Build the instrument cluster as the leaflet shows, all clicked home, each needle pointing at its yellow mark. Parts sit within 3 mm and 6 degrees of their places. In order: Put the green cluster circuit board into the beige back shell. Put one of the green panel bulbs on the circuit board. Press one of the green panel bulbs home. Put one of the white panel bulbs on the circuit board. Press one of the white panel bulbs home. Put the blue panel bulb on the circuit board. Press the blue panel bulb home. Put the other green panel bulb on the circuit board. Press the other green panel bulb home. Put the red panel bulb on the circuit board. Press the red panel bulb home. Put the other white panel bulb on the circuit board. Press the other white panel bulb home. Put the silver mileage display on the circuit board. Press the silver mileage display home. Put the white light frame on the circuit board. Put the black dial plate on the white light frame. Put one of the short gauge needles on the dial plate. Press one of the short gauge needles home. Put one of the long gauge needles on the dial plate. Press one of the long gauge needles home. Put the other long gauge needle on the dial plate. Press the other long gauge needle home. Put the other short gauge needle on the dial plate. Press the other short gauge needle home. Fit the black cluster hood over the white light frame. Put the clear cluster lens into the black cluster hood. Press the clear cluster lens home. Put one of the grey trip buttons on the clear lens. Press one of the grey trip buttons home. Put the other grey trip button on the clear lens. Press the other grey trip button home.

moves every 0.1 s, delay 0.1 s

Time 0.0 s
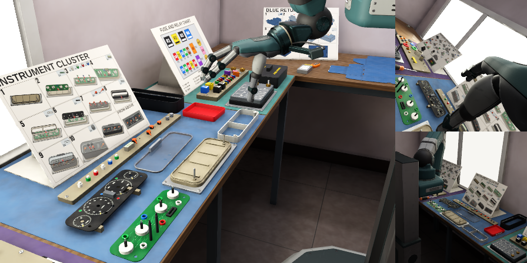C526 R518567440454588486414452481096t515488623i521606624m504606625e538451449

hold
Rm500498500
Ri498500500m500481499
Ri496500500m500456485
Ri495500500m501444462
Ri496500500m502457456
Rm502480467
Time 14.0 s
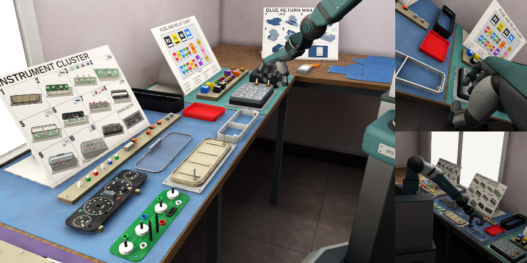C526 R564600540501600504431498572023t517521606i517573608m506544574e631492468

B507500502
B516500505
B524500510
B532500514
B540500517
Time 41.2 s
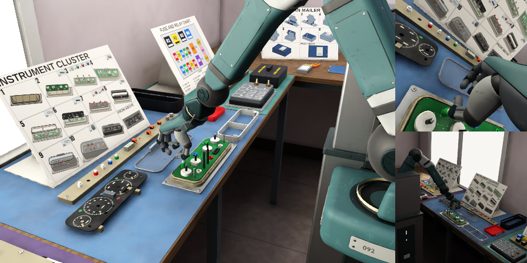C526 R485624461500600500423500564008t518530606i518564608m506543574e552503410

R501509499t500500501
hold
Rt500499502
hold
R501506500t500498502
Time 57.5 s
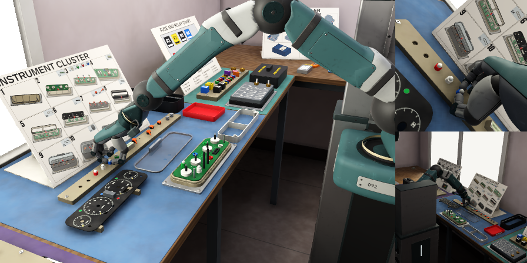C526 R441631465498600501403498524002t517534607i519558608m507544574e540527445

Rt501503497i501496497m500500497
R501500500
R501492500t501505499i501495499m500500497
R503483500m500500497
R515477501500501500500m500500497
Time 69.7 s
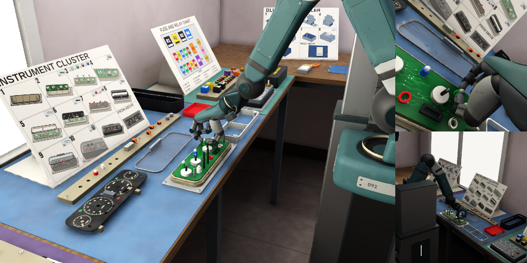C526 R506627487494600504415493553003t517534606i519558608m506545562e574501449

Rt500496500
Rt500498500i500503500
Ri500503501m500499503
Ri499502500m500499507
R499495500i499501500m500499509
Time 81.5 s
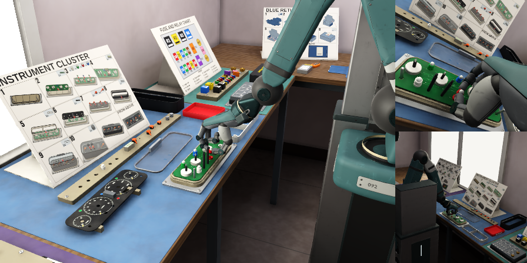C526 R509624465483598488421494562001t518535606i519557607m507544563e580497440

hold
hold
R500503502
R500506502500501500500
R500507501
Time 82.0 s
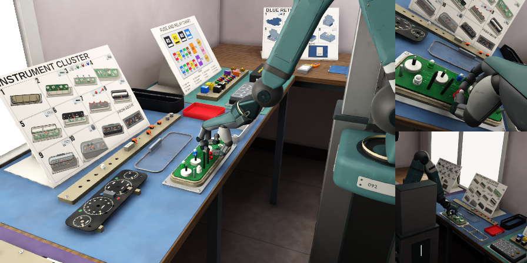C526 R509625466483598488422494562001t518535606i519557607m507544563e579497441

R500505500
R501503500
hold
Ri501494497m500501499
hold
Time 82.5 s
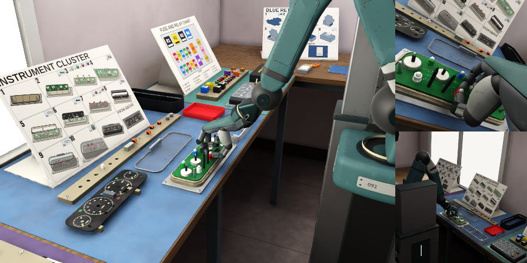C526 R509627466483598488422494562001t518535605i518557608m507544563e577498442

Rt500503499i501495498
Rt500501500i500498500m500499500
Rt500499500i500501500m500499501
Rt500496501i500503499
Rt500495501i500504499
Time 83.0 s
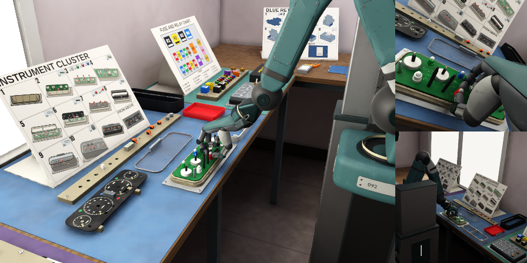C526 R510627466483598488422494562003t518534605i518559608m507544563e577498442

R500500500t500496500
Rt500499499
Rt499500500i500502500m500499505
R500498500m500500506
R499490500501499500500m500500506
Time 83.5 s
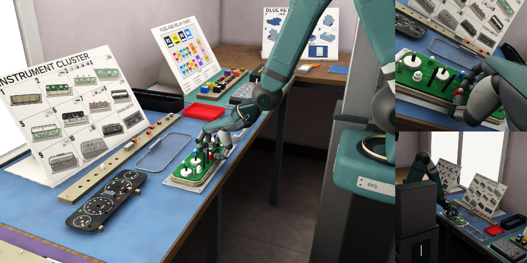C526 R510627466483598488422494562008t518531606i518563608m507543567e577498442

R498481500502498500500m500500506
R495477501506494500500m500500505
R491481502510490500500
R487489503512487500500
R487496503513486500500
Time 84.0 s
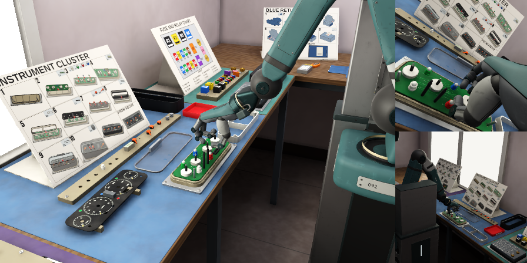C526 R506618467483599498414487550008t517531606i518564608m507544574e584495439

R488502502513487500500
R489505502512489500500
R492510501508492500500
R496515500504496500500
R499516500
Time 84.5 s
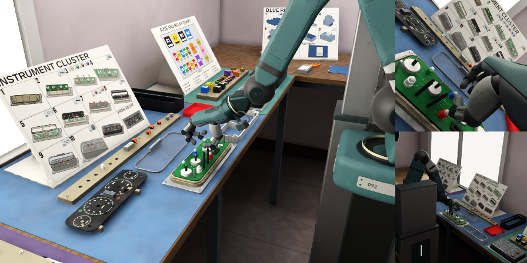C526 R501622469483598513407480531008t517531606i518564608m507544574e577498441

R500513500
R501508500500500500500t501499501
R500508500t501498502
hold
Rt501497503
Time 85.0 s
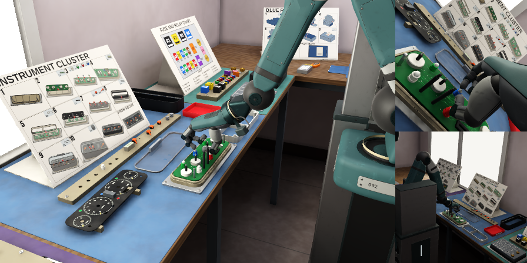C526 R502623469483598513407480531007t517532605i518564608m507544574e575499442

R499505500
R499497500t502496503
R497487499501499501500t502496503
R482479497503495500500t501498501
R466478494504491497500t499501499
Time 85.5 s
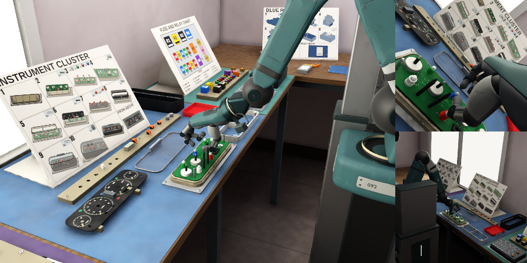C526 R499619469483598514406480528011t519528608i518564608m507544574e578498440

R452486492505488495500
R446493490506487495500
R444498489507486495500
R443499489507486496500
R444500489507487496500
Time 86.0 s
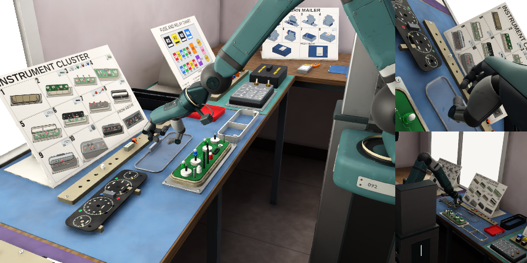C526 R471615465489597522401488503009t517530607i518564608m507544574e566503440

R444500488506487496500
R444502488506488496500
R445506489506488496500
R453514490506490497500
R463520492504492498500
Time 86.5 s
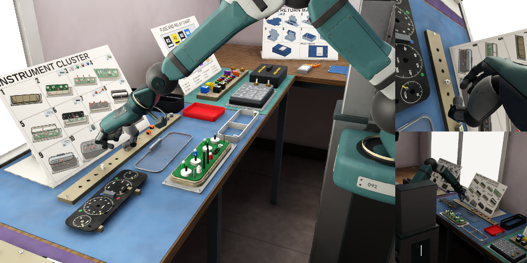C526 R444617460491595530402497481009t517530607i518564608m507544574e547518439

R478521494503495499500
R490518497
R498510499
hold
hold
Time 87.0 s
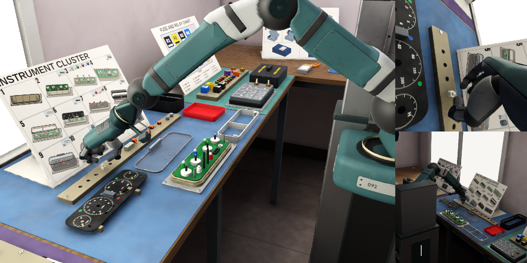C526 R438625459491594532403499476009t517530607i518564608m507544574e541525439

hold
R499507501
R499514502
R499515502
R500512501
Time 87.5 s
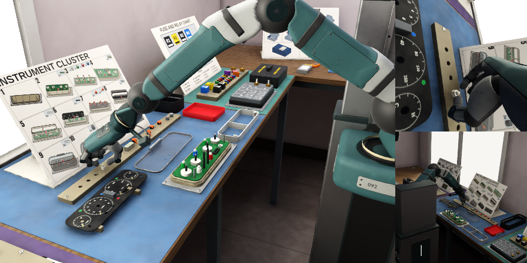C526 R437629459491594532403499477009t517530607i518564608m507544574e540527440

R501507500
hold
Ri499500500
hold
Rt500505500i500496501
hold
Ri500496500
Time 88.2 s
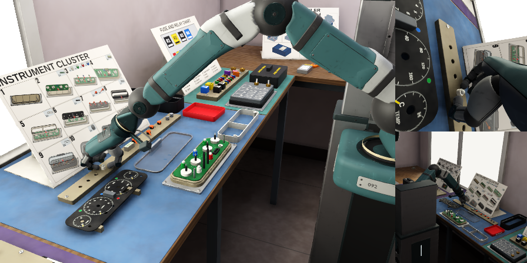C526 R437630459491594532403498477006t517532606i518562608m507544574e539528440

Ri501495500
hold
Rt500497500i500500501
Rt501500499i500499499m500500499
Rt501503498i500497498m500500497
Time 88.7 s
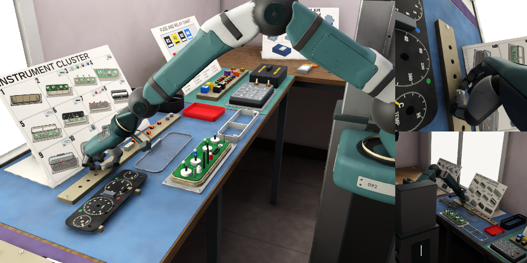C526 R437630459491594532403498477003t517533607i519558608m507544574e539528440

R501500500t501504498i501496498
R501492500m500500497
R503481501t500504498i501494498m500500497
R514472505500501501500t500503499i500495498m500500497
R527470509500502501500t500502500i500497500m500500497
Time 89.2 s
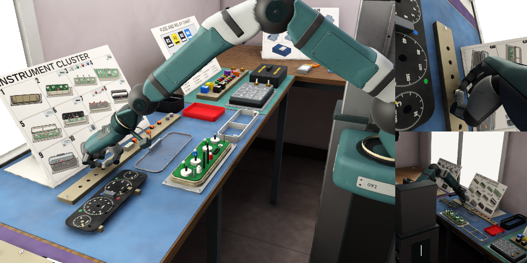C526 R438625459491594532403498477001t518535605i519557607m507544569e543523440

R539477512500504500500t500501500i500498500m500500497
R546487514500504500500t500502499i500498499
R550495516500505500500t500503499m500500498
R552499517500505500500i501497498m500501498
R552500518500506500500t501504498i501496498m500501498
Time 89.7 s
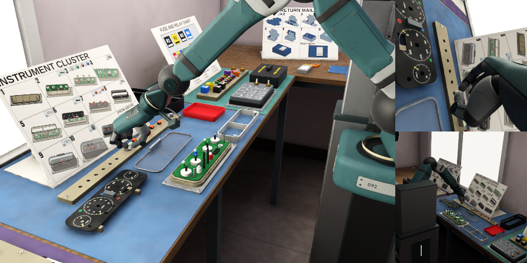C526 R460617466491594533401497484001t518535606i518557608m507544566e559508441

R552500517500506500500m500501498
R552500518500506501500t501505497i501495497
R552501518501507501500t500506498i501494497
R552501518500507500500m500500499
R551501518500508500500
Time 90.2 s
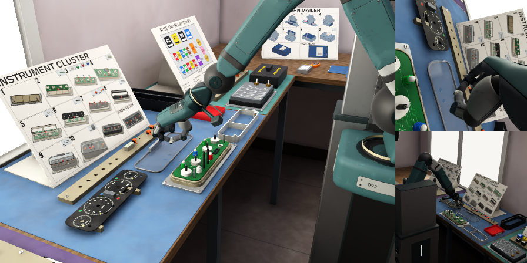C526 R488617474493594535400494495001t518535606i519557608m507545563e574499441

R551501518500509500500
R551503518500509500500
R546507516501508500500
R537511514501507500500
R524514510500505499500
